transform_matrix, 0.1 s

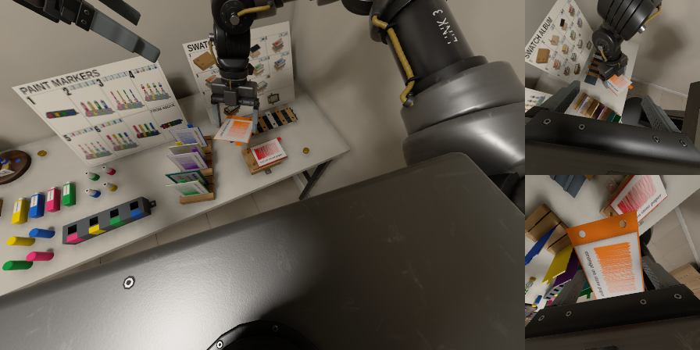R 473 -54 1017, -31 16 -94, -45 -89 0, 99. L 474 69 1277, 13 -60 -79, -98 -21 -1, 110. Base. Head -18 65. Camera 108 -18 1429, 41 -13 -90, -30 -95 0
right matrix: 0.839 -0.447 -0.309 0.473 -0.418 -0.895 0.158 -0.054 -0.347 -0.003 -0.938 1.017; gripper: 0.099
left matrix: 0.162 -0.978 0.135 0.474 -0.769 -0.210 -0.603 0.069 0.618 -0.006 -0.786 1.277; gripper: 0.110
base: 0.000 0.000 0.000
head: -0.310 1.129

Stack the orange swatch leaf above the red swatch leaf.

right matrix: 0.944 -0.149 -0.294 0.473 -0.141 -0.989 0.047 -0.070 -0.298 -0.003 -0.955 0.999; gripper: 0.093
left matrix: 0.110 -0.991 0.075 0.479 -0.816 -0.133 -0.563 0.076 0.568 0.000 -0.823 1.282
